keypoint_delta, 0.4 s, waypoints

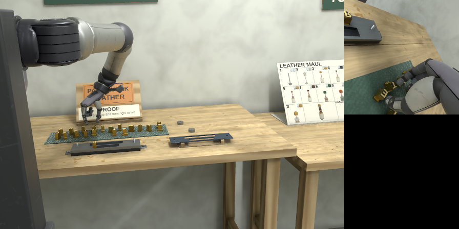R -316 375 1240, 0 100 0, -85 0 -53, 15, tips 13 20 104, 13 59 105, 5 36 62, -8 34 55. Base. Camera 435, -1 28 96, 100 3 0

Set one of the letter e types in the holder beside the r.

R500518500495501497503501501t500502501i500497500m500501500r500500500
